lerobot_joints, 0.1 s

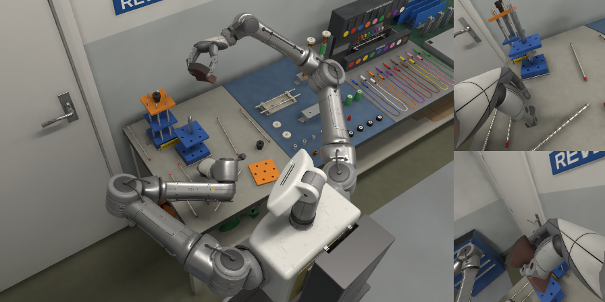R joints 91 63 -50 81 135 -66 33, 665 -126 408, -43 71 -56, 86 51 0, 37, tips 13 19 135, 25 73 136, 7 71 136, -11 71 132. L joints 90 36 -91 138 45 -92 140, 490 -46 50, 4 -22 -97, -99 -17 0, 8, tips 17 -33 122, 18 -68 124, 7 -46 78, -11 -44 71. Torso joints 569. Base. Camera -240 538 1362, 47 -42 -78, -65 -76 1
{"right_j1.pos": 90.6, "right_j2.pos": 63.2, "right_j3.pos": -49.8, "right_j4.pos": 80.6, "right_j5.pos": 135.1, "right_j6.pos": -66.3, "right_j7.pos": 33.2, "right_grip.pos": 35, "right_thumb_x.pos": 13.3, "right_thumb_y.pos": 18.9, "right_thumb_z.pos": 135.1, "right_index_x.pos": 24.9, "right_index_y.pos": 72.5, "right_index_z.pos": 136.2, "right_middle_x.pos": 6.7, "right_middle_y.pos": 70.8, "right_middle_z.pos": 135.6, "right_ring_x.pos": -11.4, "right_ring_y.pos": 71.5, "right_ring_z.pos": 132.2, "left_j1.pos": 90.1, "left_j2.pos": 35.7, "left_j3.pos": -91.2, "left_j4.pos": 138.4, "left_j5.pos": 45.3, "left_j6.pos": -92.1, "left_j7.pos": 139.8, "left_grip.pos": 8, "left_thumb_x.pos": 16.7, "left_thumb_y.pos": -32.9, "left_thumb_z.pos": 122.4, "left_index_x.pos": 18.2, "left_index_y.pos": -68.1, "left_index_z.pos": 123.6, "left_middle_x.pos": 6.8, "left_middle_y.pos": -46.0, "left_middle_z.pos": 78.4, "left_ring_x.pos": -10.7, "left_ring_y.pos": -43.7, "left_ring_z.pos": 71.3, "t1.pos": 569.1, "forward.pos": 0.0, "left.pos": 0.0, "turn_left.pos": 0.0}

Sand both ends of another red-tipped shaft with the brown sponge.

{"right_j1.pos": 90.5, "right_j2.pos": 63.3, "right_j3.pos": -49.7, "right_j4.pos": 80.5, "right_j5.pos": 135.1, "right_j6.pos": -66.4, "right_j7.pos": 33.1, "right_grip.pos": 21, "right_thumb_x.pos": 14.7, "right_thumb_y.pos": 28.2, "right_thumb_z.pos": 134.7, "right_index_x.pos": 24.6, "right_index_y.pos": 69.4, "right_index_z.pos": 135.2, "right_middle_x.pos": 6.6, "right_middle_y.pos": 67.8, "right_middle_z.pos": 134.6, "right_ring_x.pos": -11.3, "right_ring_y.pos": 68.7, "right_ring_z.pos": 131.6, "left_j1.pos": 89.9, "left_j2.pos": 36.4, "left_j3.pos": -91.3, "left_j4.pos": 138.3, "left_j5.pos": 44.5, "left_j6.pos": -91.2, "left_j7.pos": 138.7, "left_grip.pos": 9, "left_thumb_x.pos": 16.5, "left_thumb_y.pos": -32.5, "left_thumb_z.pos": 122.5, "left_index_x.pos": 18.1, "left_index_y.pos": -68.2, "left_index_z.pos": 123.7, "left_middle_x.pos": 6.8, "left_middle_y.pos": -47.2, "left_middle_z.pos": 80.1, "left_ring_x.pos": -10.8, "left_ring_y.pos": -43.8, "left_ring_z.pos": 71.9, "t1.pos": 568.9, "forward.pos": 0.1, "left.pos": 0.0, "turn_left.pos": 0.0}
